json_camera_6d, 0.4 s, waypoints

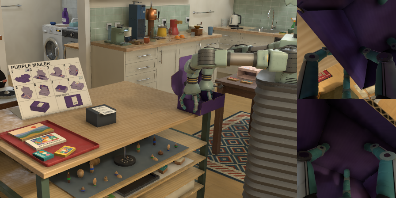R 337 29 2200, -3 96 29, -69 19 -70, 98, tips 0 -57 147, 49 29 147, -49 29 146. L 245 49 2070, 2 93 35, 68 -27 68, 66, tips 0 45 148, 34 -20 146, -34 -19 146. Base. Camera 1587, 3 -95 -30
{"right": {"position": [0.337, 0.029, 2.200], "rotation": [0.726, 0.225, -0.650, -0.687, 0.189, -0.702], "gripper": 0.098, "thumb": [0.000, -0.057, 0.147], "index": [0.049, 0.029, 0.147], "middle": [-0.049, 0.029, 0.146]}, "left": {"position": [0.245, 0.049, 2.070], "rotation": [-0.729, -0.229, 0.645, 0.685, -0.271, 0.677], "gripper": 0.066, "thumb": [0.000, 0.045, 0.148], "index": [0.034, -0.020, 0.146], "middle": [-0.034, -0.019, 0.146]}, "base": [0.000, 0.000, 0.000]}

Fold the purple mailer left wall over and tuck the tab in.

{"right": {"position": [0.338, 0.043, 2.205], "rotation": [0.726, 0.226, -0.650, -0.687, 0.202, -0.698], "gripper": 0.096, "thumb": [0.000, -0.056, 0.147], "index": [0.047, 0.031, 0.148], "middle": [-0.047, 0.029, 0.147]}, "left": {"position": [0.242, 0.051, 2.070], "rotation": [-0.728, -0.229, 0.646, 0.685, -0.255, 0.682], "gripper": 0.062, "thumb": [0.000, 0.038, 0.146], "index": [0.034, -0.020, 0.146], "middle": [-0.034, -0.020, 0.146]}, "base": [0.000, 0.000, 0.000]}
